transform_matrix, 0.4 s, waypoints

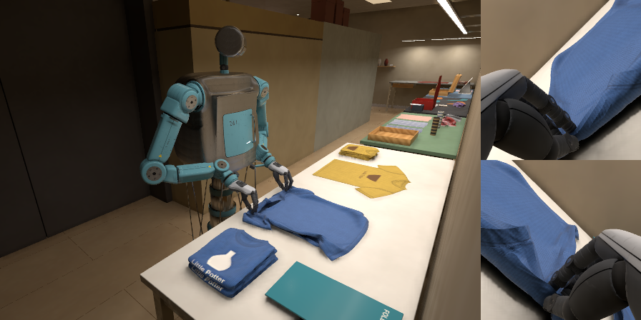R 292 -120 826, 34 0 -94, 94 0 34, 0, tips 15 38 123, 22 53 126, 3 52 124. L 293 140 826, 34 0 -94, -94 0 -34, 0, tips 15 -38 123, 21 -53 126, 3 -51 124. Base. Camera 900 -929 1413, -60 72 -34, 77 64 -1
right matrix: 0.003 0.940 0.341 0.292 1.000 -0.004 0.001 -0.120 0.002 0.341 -0.940 0.826; gripper: 0.000; thumb: 0.015 0.038 0.123; index: 0.022 0.053 0.126; middle: 0.003 0.052 0.124
left matrix: -0.005 -0.940 0.341 0.293 -1.000 0.005 0.000 0.140 -0.002 -0.341 -0.940 0.826; gripper: 0.000; thumb: 0.015 -0.038 0.123; index: 0.021 -0.053 0.126; middle: 0.003 -0.051 0.124
base: 0.000 0.000 0.000

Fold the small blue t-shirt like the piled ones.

right matrix: 0.003 0.940 0.341 0.293 1.000 -0.003 0.000 -0.120 0.001 0.341 -0.940 0.826; gripper: 0.042; thumb: 0.015 0.019 0.124; index: 0.021 0.075 0.125; middle: 0.004 0.075 0.125
left matrix: -0.004 -0.940 0.341 0.293 -1.000 0.005 0.001 0.140 -0.002 -0.341 -0.940 0.826; gripper: 0.041; thumb: 0.015 -0.019 0.124; index: 0.021 -0.075 0.125; middle: 0.004 -0.074 0.125
